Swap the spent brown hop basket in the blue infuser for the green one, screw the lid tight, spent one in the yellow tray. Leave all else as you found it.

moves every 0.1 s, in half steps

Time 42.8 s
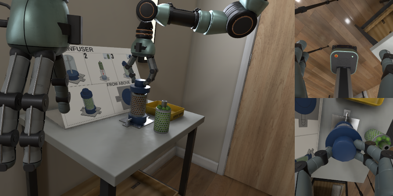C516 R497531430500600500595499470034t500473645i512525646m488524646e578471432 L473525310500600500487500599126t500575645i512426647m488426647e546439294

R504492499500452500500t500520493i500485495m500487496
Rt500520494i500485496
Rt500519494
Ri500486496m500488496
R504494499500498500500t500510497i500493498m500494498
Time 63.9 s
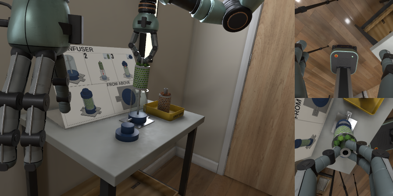C516 R498511430500600500599500485007t500487645i512511646m488513647e576465440 L473525310500600500487500599126t500575645i512426647m488426647e546439294

hold
hold
hold
R502512498500502500500
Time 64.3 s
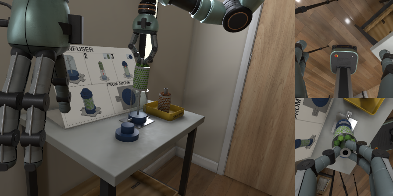C516 R498511430500600500599500485007t500487645i512511646m488513647e576465440 L473525310500600500487500599126t500575645i512426647m488426647e546439294

R502528498500506500500
R500546500500508500500
R500556500500510500500
R500562500502512500500
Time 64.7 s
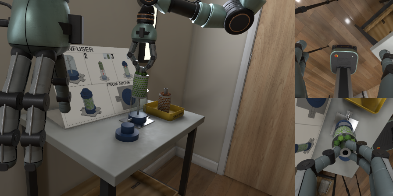C516 R497521430500600500598499479007t500487645i512511646m488513647e577468436 L473525310500600500487500599126t500575645i512426647m488426647e546439294

R500562498502512500500
R500558498500510502500
R502552498500510502500
R504536499500508500500
